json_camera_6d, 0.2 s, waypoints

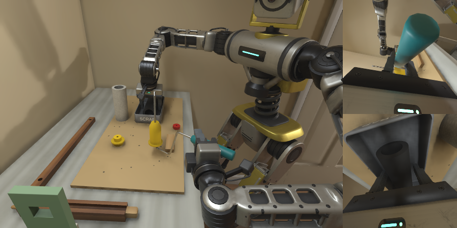R -96 -36 887, -2 68 73, -100 -5 2, 70. L 73 67 521, -6 -49 87, -3 87 49, 25. Base. Camera 448, 4 -88 -48
{"right": {"position": [-0.096, -0.036, 0.887], "rotation": [-0.057, 0.730, -0.681, -0.998, -0.055, 0.024], "gripper": 0.070}, "left": {"position": [0.073, 0.067, 0.521], "rotation": [0.998, -0.003, 0.067, -0.030, 0.872, 0.489], "gripper": 0.025}, "base": [0.000, 0.000, 0.000]}

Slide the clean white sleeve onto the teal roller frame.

{"right": {"position": [-0.096, -0.071, 0.868], "rotation": [-0.048, 0.730, -0.682, -0.999, -0.051, 0.017], "gripper": 0.090}, "left": {"position": [0.073, 0.066, 0.521], "rotation": [0.998, 0.002, 0.069, -0.036, 0.870, 0.492], "gripper": 0.000}, "base": [0.000, 0.000, 0.000]}
